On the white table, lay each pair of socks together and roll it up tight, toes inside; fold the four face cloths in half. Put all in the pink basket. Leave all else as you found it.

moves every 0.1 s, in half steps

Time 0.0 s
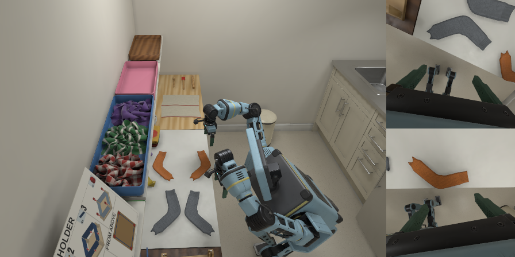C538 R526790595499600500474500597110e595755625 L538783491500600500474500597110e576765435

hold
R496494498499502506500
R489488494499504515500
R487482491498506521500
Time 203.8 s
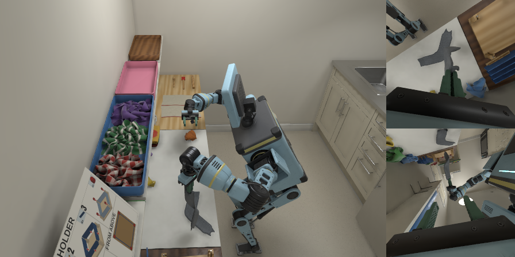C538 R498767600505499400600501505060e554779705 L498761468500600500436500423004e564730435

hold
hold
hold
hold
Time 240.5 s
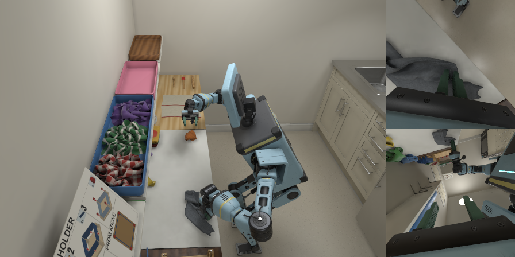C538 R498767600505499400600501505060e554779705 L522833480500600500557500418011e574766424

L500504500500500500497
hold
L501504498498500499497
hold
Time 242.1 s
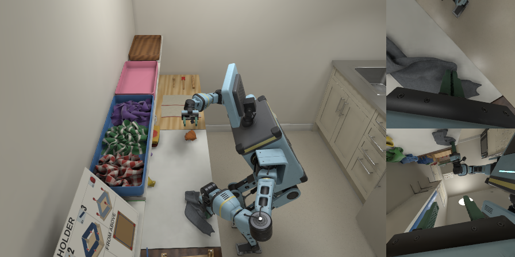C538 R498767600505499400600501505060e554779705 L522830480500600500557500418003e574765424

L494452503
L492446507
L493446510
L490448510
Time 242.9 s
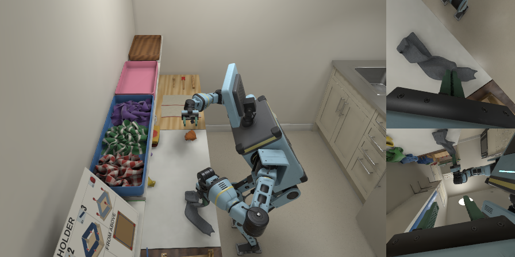C538 R498767600505499400600501505060e554779705 L518807485501600500557500418003e568760426

L487450516e475476509
L487450516
L486450517
L488450518500502500500
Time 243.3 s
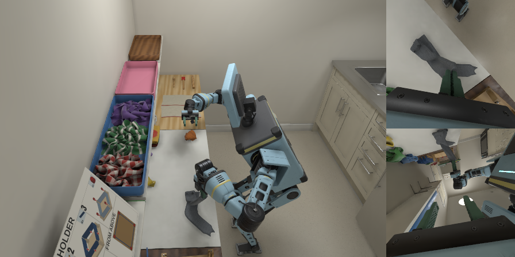C538 R498767600505499400600501505060e554779705 L515796489501600500557500418003e563755428

L487452520500504500500
L486452522500506500500
L486452522500508500500
L488454523500508500500e473472520
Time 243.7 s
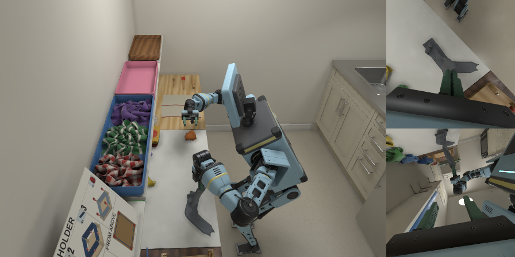C538 R498767600505499400600501505060e554779705 L512785493501600500553500415003e556751432

L488452523500506500500
L487452525500506500500
L485452524500506500500
L485454524500506500500
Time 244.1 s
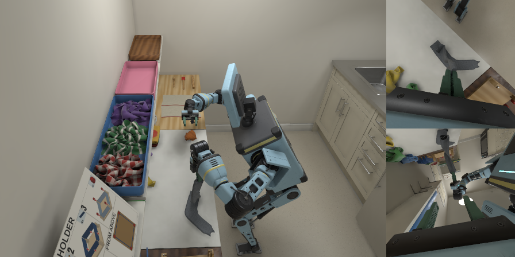C538 R498767600505499400600501505060e554779705 L509775498501600500549500413003e550745437

L488454523500508500500
L489454526500512500500
L489454526500516500500
L488454527500518500500e478472529
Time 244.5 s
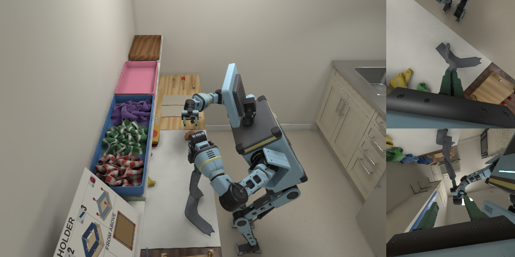C538 R498767600505499400600501505060e554779705 L507765504501600500540500408003e545740442

L489456526499518502500e482468529
L493464521499516502500e488472523
L495476513500510500500e494478515
L496488507e497486510
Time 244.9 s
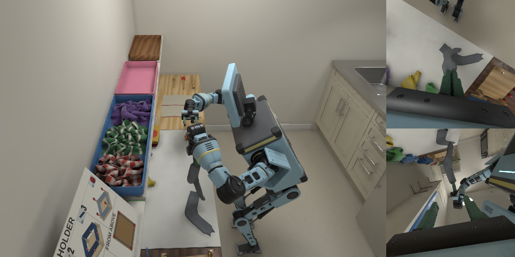C538 R498767600505499400600501505060e554778705 L505758508501600500531500405003e542734447

L499498502500502500500
L500500500
hold
hold
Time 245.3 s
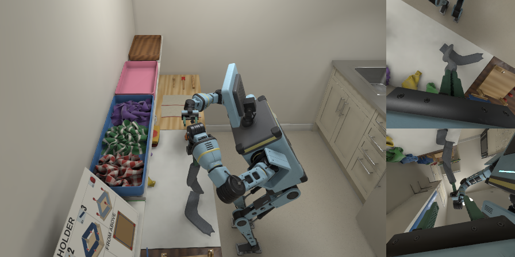C538 R498767600505499400600501505060e554779705 L505758508500600500530500405003e542734448

hold
hold
hold
hold
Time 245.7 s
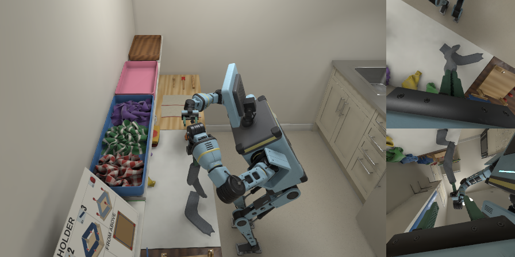C538 R498767600505499400600501505060e554779705 L505758508500600500530500405003e542734448

hold
hold
hold
hold
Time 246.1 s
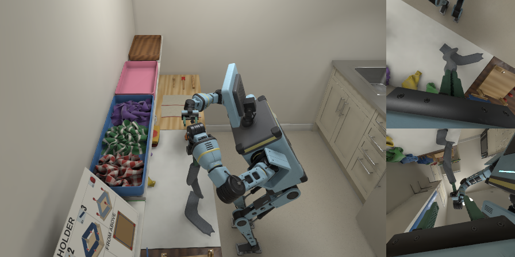C538 R498767600505499400600501505060e554779705 L505758508500600500530500405003e542734448

hold
hold
hold
hold
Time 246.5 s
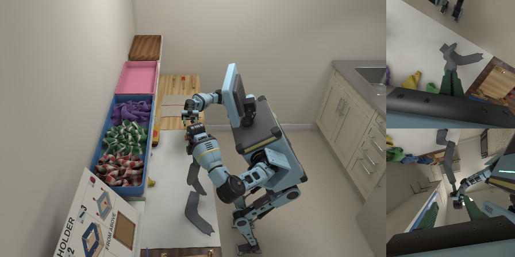C538 R498767600505499400600501505060e554779705 L505758508500600500530500405003e542734448

hold
hold
hold
hold
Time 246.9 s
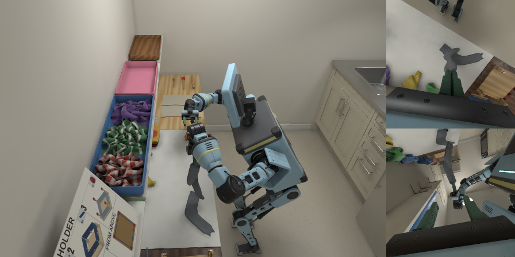C538 R498767600505499400600501505060e554779705 L505758508500600500530500405003e542734448

hold
hold
hold
hold
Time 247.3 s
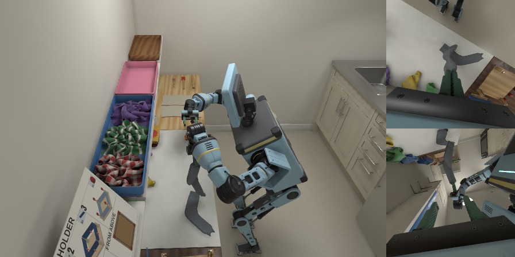C538 R498767600505499400600501505060e554779705 L505758508500600500530500405003e542734448

hold
hold
hold
hold
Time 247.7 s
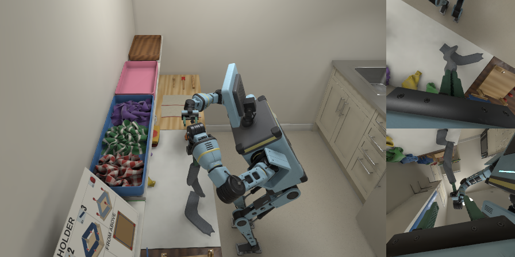C538 R498767600505499400600501505060e554779705 L505758508500600500530500405003e542734448

hold
hold
hold
hold
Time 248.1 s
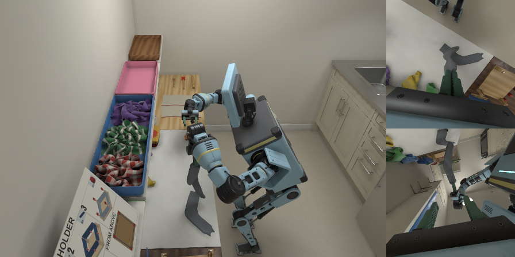C538 R498767600505499400600501505060e554779705 L505758508500600500530500405003e542734448

hold
hold
hold
hold
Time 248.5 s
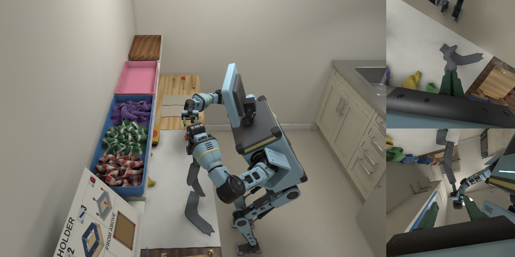C538 R498767600505499400600501505060e554779705 L505758508500600500530500405003e542734448

hold
hold
L494500506500496500500
L488498514500490500500
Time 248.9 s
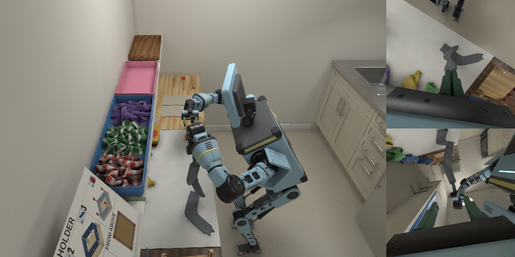C538 R498767600505500400600501505060e554779705 L504758509500600500532500405003e541734448

L481498522500486500500
L477498526500484500500
L476498528500482500500
L476498528500482500500
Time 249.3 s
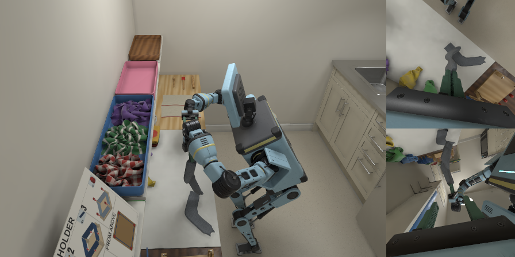C538 R498767600505500400600501505060e554779705 L499757515501600500544500410003e537732453

L476498528499482502500
L476498528501482503500
L478498529502482501500e488484527
L476498528500482500500e488486527
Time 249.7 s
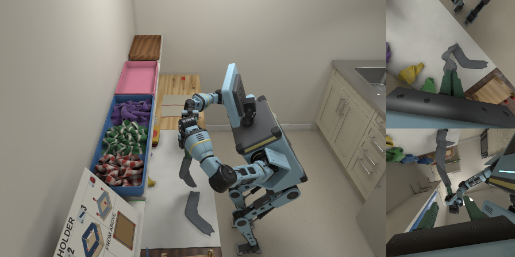C538 R498767600505500400600501505060e554779705 L494757521500600500556500417003e534730459

L476496528499480502500
L476498528500480500500
L476498528500482500500
L477500526500484500500
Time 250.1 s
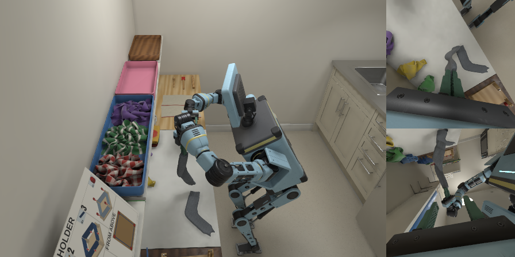C538 R498767600505500400600501505060e554778705 L489756527500600500567500426003e530728466

L481500522499486502500
L488498514499490502500
L494498506502494501500
L499500502
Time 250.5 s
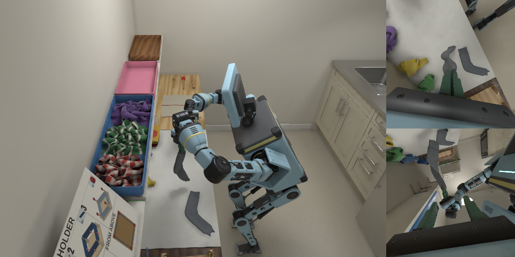C538 R498767600505499400600501505060e554778705 L487756529500600500572500431003e528727470

L500500500500500500500
hold
hold
hold
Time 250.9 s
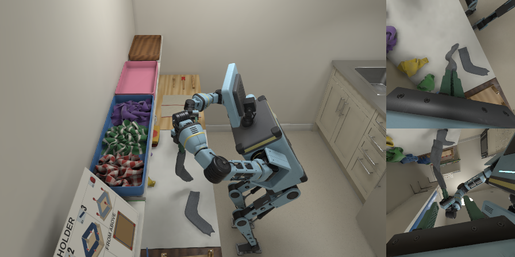C538 R498767600505499400600501505060e554778705 L487756529500600500572500430003e528727470

hold
hold
hold
hold
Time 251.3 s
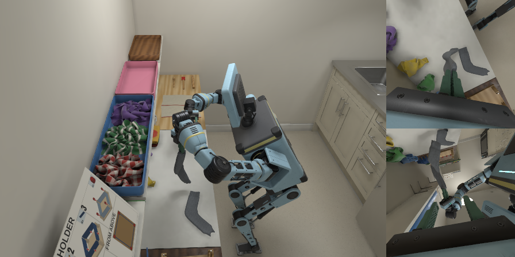C538 R498767600505499400600501505060e554778705 L487756529500600500572500430003e528727470

hold
hold
hold
hold
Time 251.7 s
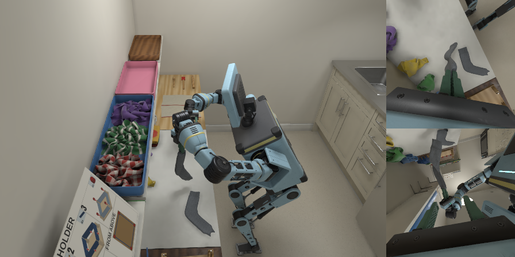C538 R498767600505499400600501505060e554778705 L487756529500600500572500430003e528727470

hold
hold
hold
hold
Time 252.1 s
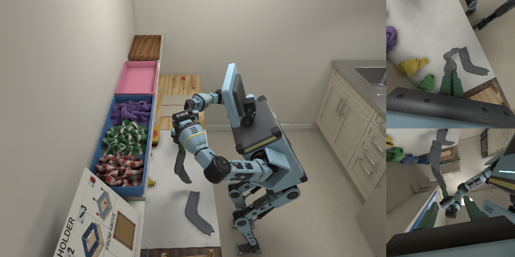C538 R498767600505499400600501505060e554778705 L487756529500600500572500430003e528727470

hold
hold
hold
hold
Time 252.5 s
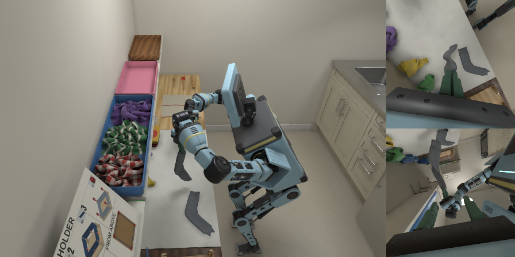C538 R498767600505499400600501505060e554778705 L487756529500600500572500430003e528727470

hold
L500510500
L503520499
L504528493
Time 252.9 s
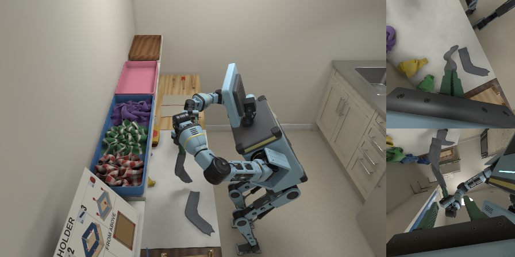C538 R498767600505499400600501505060e554778705 L487759529500600500572500430003e528728469

L506530489501500498500e505510482
L509530484
L511526479
L514522474
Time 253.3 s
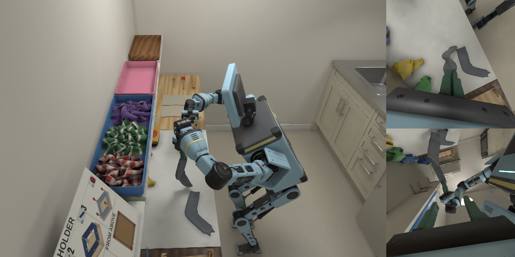C538 R498767600505499400600501505060e554779705 L489765525500600500572500430003e530731464

L516518470
L516516470
L516516470
L514518469
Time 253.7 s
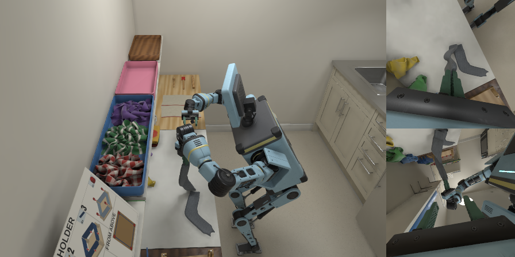C538 R498767600505499400600501505060e554779705 L492769519500600500572500430003e533734457

L514520469
L515520472
L515520472
L515520472e521508473
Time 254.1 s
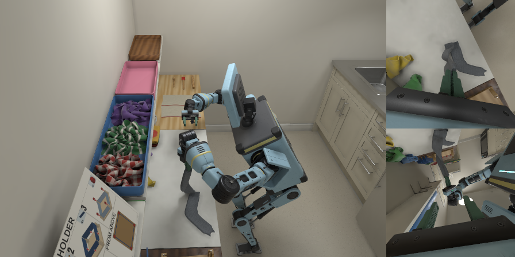C538 R498767600505499400600501505060e554779705 L496773512500600500572500430003e537738451

L513522471
L515522472
L515524472
L514524474
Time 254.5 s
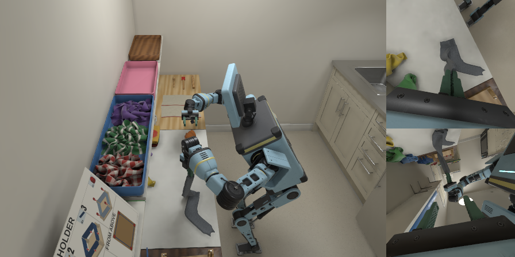C538 R498767600505499400600501505060e554779705 L499778506500600500572500430003e541740445

L513524475498502499500
L513524475
L511526474500502500500
L511526474
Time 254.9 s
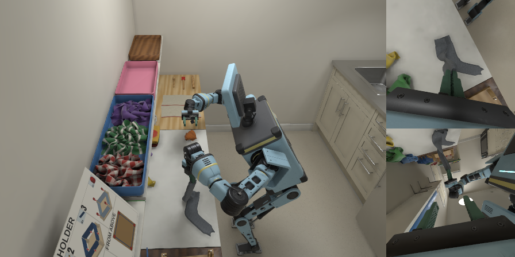C538 R498767600505499400600501505060e554779705 L501784501500600500571500429003e546744440

L513526475
L513526475
L513528475500502500500
L512528477
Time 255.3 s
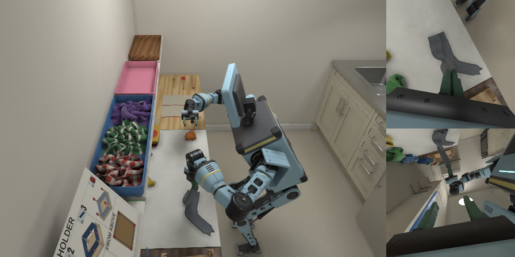C538 R498767600505499400600501505060e554779705 L504790495500600500570500429003e551748436

L512528477500502500500e526508482
L512528477
L511528479500502500500
L512528477
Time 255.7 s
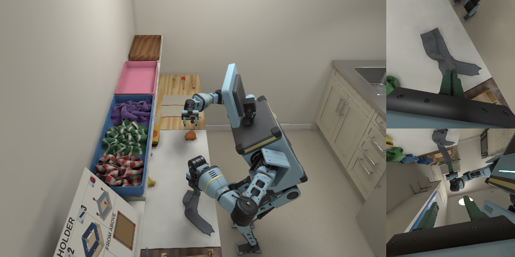C538 R498767600505499400600501505060e554779705 L507796490500600500569500428003e556751432

L512528477500502500500
L511530479500502500500
L511528479500502500500
L508522481
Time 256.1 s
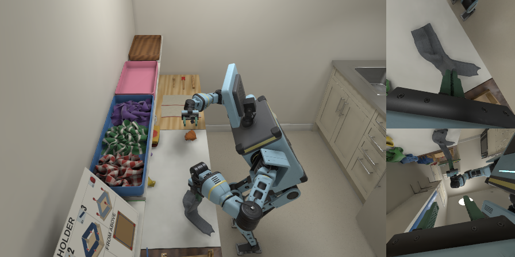C538 R498767600505499400600501505060e554779705 L509802486500600500568500427003e561754429

L506516489
L503508495
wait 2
L500500500
L500502500
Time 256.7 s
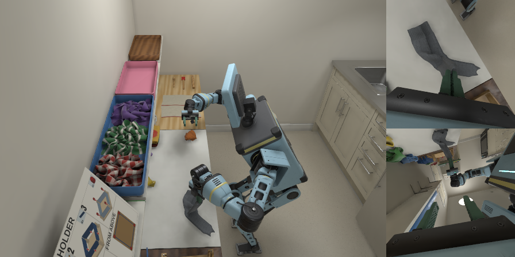C538 R498767600505499400600501505060e554779705 L510804484500600500568500427003e562755429

L502506496500502500500
L505512491
L507520488
L509524484502502501500
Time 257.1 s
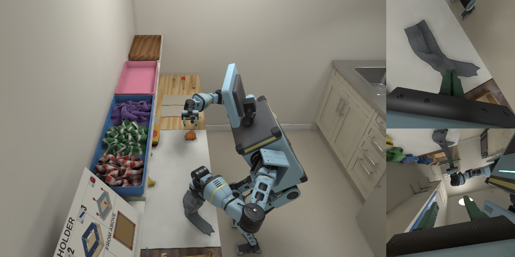C538 R498767600505499400600501505060e554779705 L511806483500600500567500426003e564756428

L509526482
L509526482500502500500
L509526482
L508526481500502500500
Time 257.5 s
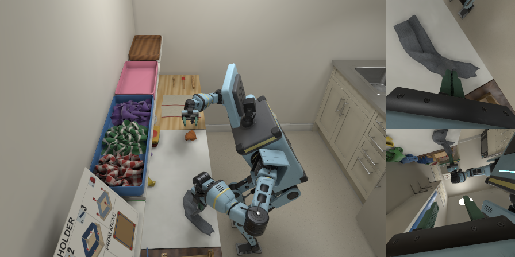C538 R498767600505499400600501505060e554779705 L513812479500600500566500425003e569759426

L508526481
L509526482500502500500
L509528484500502500500
L509528484500502500500
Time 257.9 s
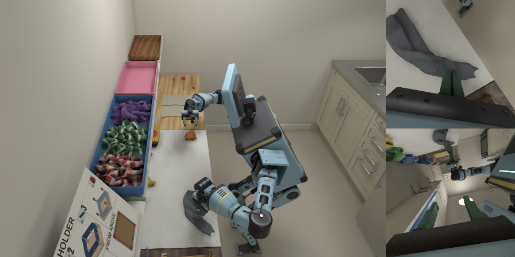C538 R498767600505499400600501505060e554779705 L514818475500600500565500424003e573761424

L509528484500502500500
L509528484
L508528486
L508528486500502500500
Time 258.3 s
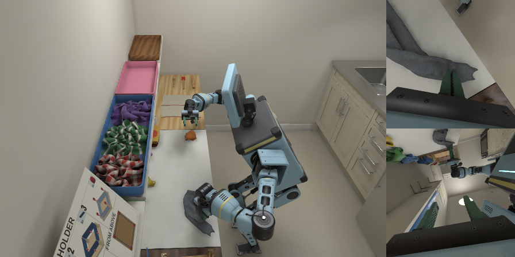C538 R498767600505499400600501505060e554779705 L516824472500600500564500423003e576763424

L508526486
L508526486
L507522488
L504516493
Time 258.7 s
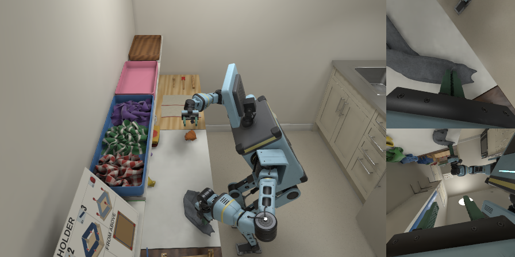C538 R498767600505500400600501505060e554779705 L518830469500600500564500423003e579764423

L502508496
hold
hold
hold
L500498500500500500510
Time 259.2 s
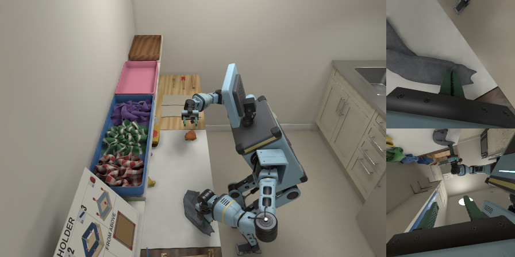C538 R498767600505499400600501505060e554779705 L518831468500600500564500423003e579764423

L500496500500500500525
L501492498
L502488496500500500515
L503486495500498500500
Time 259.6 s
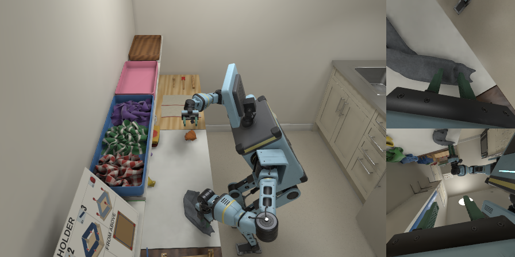C538 R498767600505499400600501505060e554779705 L518829468500600500564500423038e580764423

L506484494500498500505
L506484494500498500500
L506484494500496500505
L506484494
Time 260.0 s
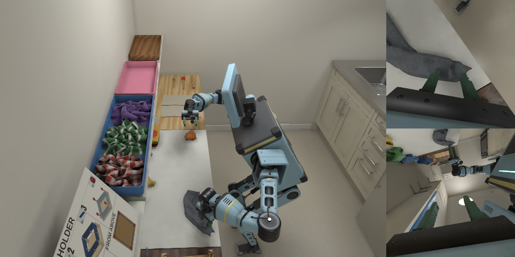C538 R498767600505499400600501505060e554779705 L519825467500600500565500424048e582763422

L507484495500498500505
L507484495500496500500
L506484492
L504488493500498500500
